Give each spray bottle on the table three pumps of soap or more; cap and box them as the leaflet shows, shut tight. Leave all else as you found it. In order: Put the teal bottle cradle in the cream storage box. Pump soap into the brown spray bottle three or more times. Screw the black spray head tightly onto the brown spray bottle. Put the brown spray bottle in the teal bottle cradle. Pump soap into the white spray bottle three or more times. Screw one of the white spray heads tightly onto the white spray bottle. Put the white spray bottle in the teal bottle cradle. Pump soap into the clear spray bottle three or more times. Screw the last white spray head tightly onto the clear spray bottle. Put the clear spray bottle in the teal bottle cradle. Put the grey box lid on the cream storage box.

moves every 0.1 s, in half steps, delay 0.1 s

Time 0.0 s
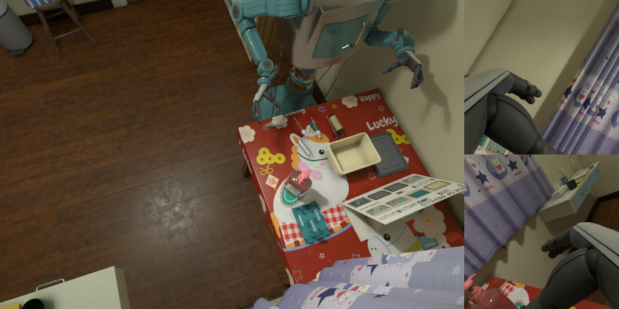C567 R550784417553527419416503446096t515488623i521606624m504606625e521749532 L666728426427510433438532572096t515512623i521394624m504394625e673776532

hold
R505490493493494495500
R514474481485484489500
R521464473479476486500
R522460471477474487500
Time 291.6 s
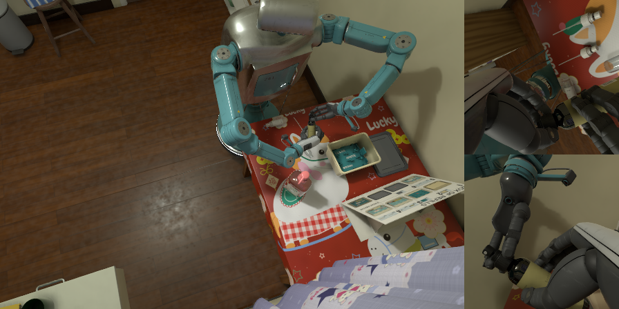C567 R600801408524537590595472486029t516524624i520568626m504568625e510750377 L600791417416552483483446417016t515468624i521436625m504438625e672723458

L499498496503518487500t502480493i499514496m501507498
L500498498503520487500t502481494i499513496m501506498
L498498498505520487500i499514496
L500498498504516489500t501482494m501508497
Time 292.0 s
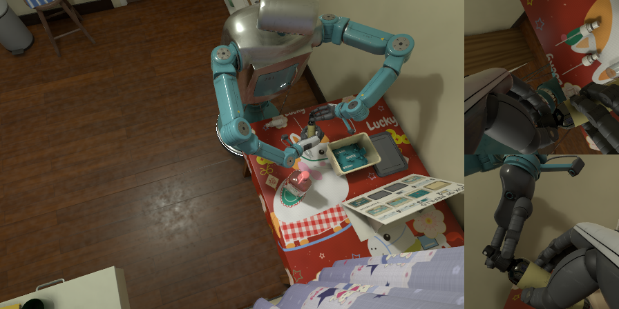C567 R600801408525537590595472486029t515524625i520567625m505568624e510750378 L600790417420559495468450419017t515468624i521435625m504437626e667720452

L500500498
hold
Li500516494
Lt501481493
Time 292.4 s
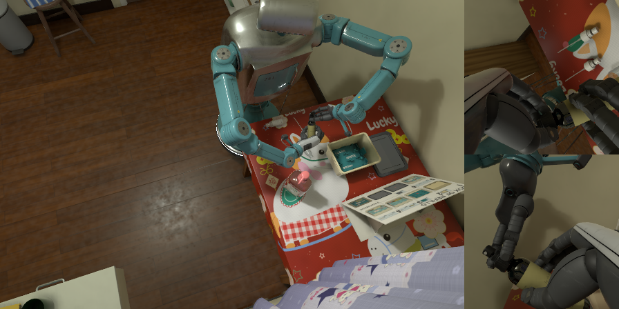C567 R600801408525537590595472486029t516524625i520567625m505568624e510751378 L600790417422563501461453421017t515467624i521434626m504437626e664719449

L500500500500502498500t501480493i499517494m501508496
Rt502530490m500492498 L500500500501506496500t502477492i499518494m500509496
L500498498502510491500t502475490i499520492m500510495
L500498498504514489500
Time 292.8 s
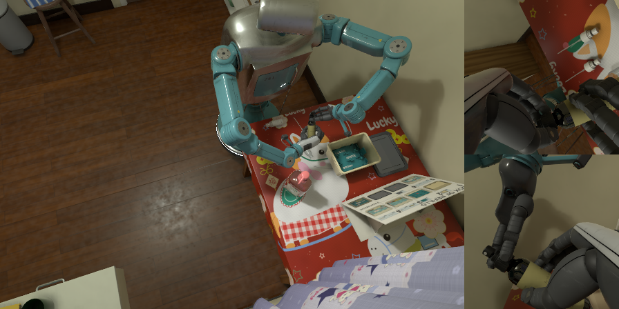C567 R600801408525537590595472485029t516524625i520567625m505568624e510751378 L600790417423564503459454421016t515467624i521435625m504438626e663719449

L500498498504514489500
hold
L500500500
hold
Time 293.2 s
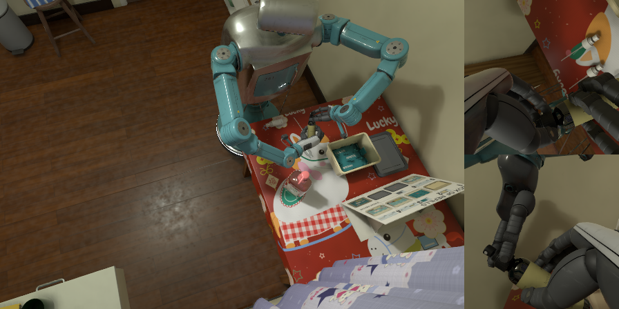C567 R600801408525537590595472485029t516524625i520567625m504568624e510751378 L599790416428569510450458424016t515467624i522435625m503438625e660718445

hold
Rt502528491i500481494m500493498 L502500502497492507500t501477491i498519493
Rt501526492i500483495m500494498 L503502503496484511500t501480493i498517494m501509496
Rt501524493i500484496 L503502503498488509500t501481494i498516495m501508497
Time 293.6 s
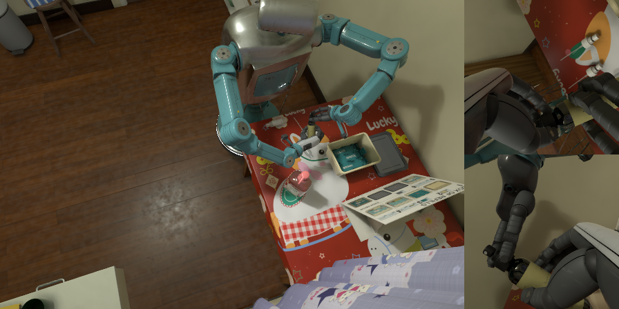C567 R600801408525537590595471485029t516524625i520567625m504568624e510751378 L599790416426567507453457423016t515467624i522435625m503438625e661718446

Rt501523494i500485496m500495499 Lt501482494i499517494
Rt501522494 Lt501483494i499516495m501507497
Rt501521494i500485496 Li499515495
Lt500483495
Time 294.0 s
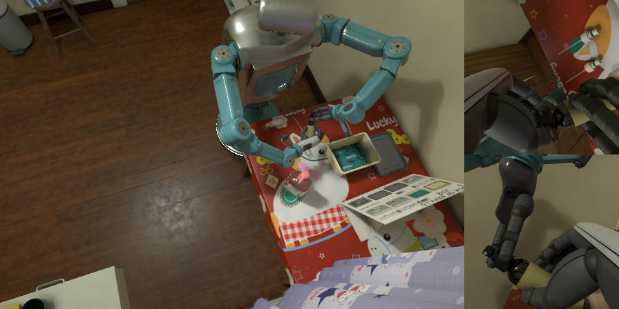C567 R600801408525537590595472485029t515524625i521568626m504568625e510751377 L599790417423564503459454421016t515468624i522435625m504438625e663719449

Rt500511497i500493498m500497499 Lt500484495
Rt500499500i499500500m500499500 Li499514495m501506497
Ri500501500m500501500
Rt500499500i500502500m500502500
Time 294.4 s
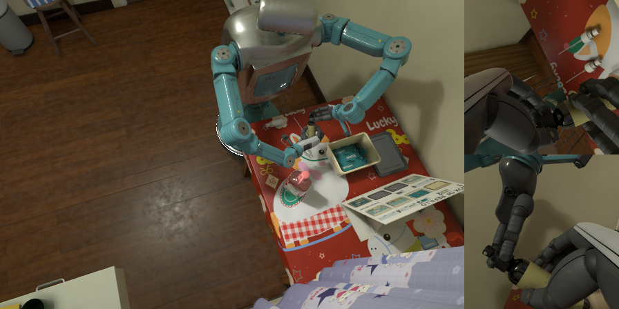C567 R600801408525537590595472486031t515523625i521568626m504569625e510751378 L600790417423564503459454421017t515468624i521435625m504438625e663719448

Rt500499500i500502500m500503500
Rt500498500i500503500m500503500
Rt500492499i500508499m500508500
Rt500493500i500508500
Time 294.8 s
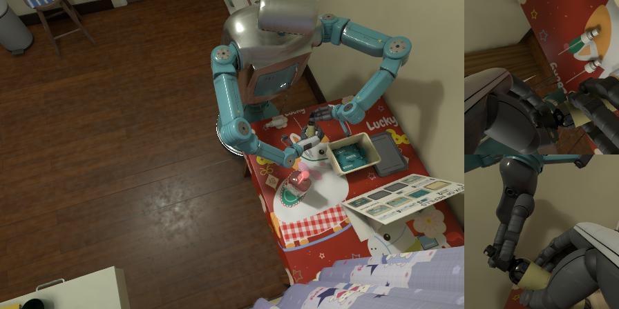C567 R600801408524537590595472486036t515520625i521571626m504571625e510750378 L600791417424564503459454421017t515469624i521436625m505438625e663719448

Rt500496500
hold
hold
hold
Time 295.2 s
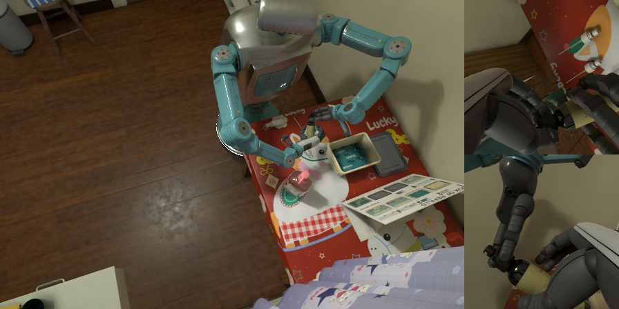C567 R600801408524537590595472486049t515514625i521578626m504578625e510750378 L600791417424564503459454421017t514469624i521436625m505438625e663719448

hold
hold
hold
hold
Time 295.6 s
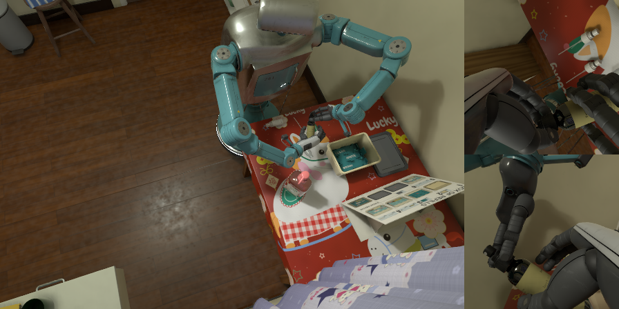C567 R600801408524537590595472486049t515515625i521579626m504578625e510750378 L600791417424564503459454421017t514469624i521436625m505438625e663719448

R495494485
R489484459502502500500
R484486446508508500500 L510498498504492501500e501494504
R484500454520516498500 L523494495514480499500e506496509
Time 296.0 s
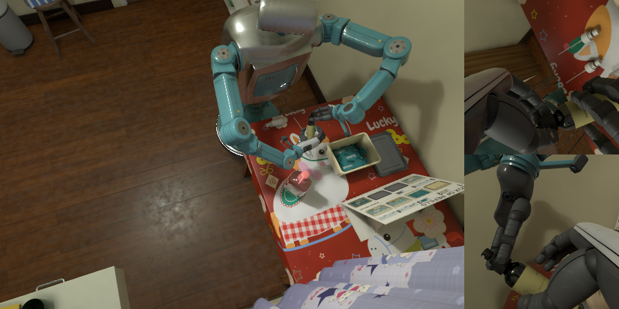C567 R599799404525537590595472485049t515515625i521579626m504578625e509749377 L600790417424564503459454421017t514469624i521436625m505438625e663719448

R485512470528524496500 L535492490520470498500
R490520480530526498500 L537492490522468497500
R491520488530526498500 L537490490522466497500
R490522490531526500500 L535490490520466498500
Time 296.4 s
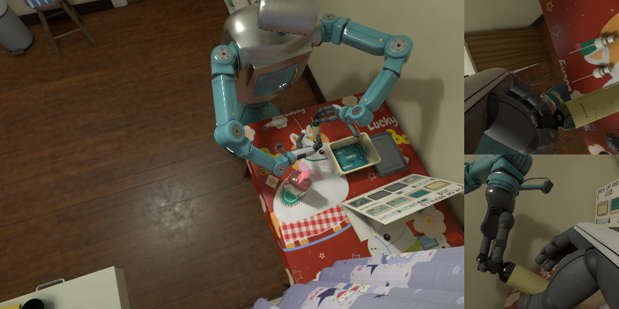C567 R597800397539520590591474467049t515515625i521579626m504578625e503756378 L606789415424565497474465410017t514469624i521436625m505438625e665720451

R490522492531526500500 L534490489520466500500
R490520492533524501500 L534490489518464500500
R489520494533524501500 L532490489518464500500e519514521
R487518497531522502500 L532490489516464499500e519514522
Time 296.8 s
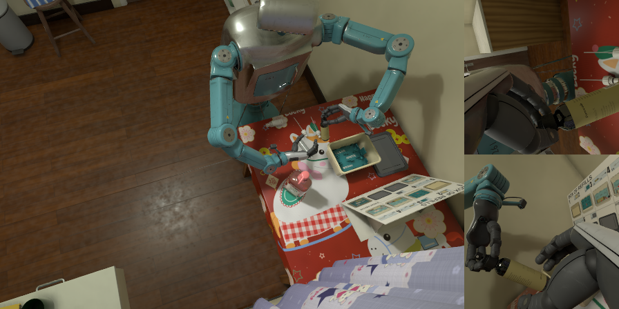C567 R595804395555500584583484446049t515515625i521579626m504578625e497765381 L613787412427567487498480402017t514469624i521436625m505438625e668721454

R487520499531522503500 L532490487515464501500
R487518499534522505500 L532490487515462501500t502483495m500505499
R486518501534520505500 L530490487515462501500
R486516501534520505500 L528490486513462501500
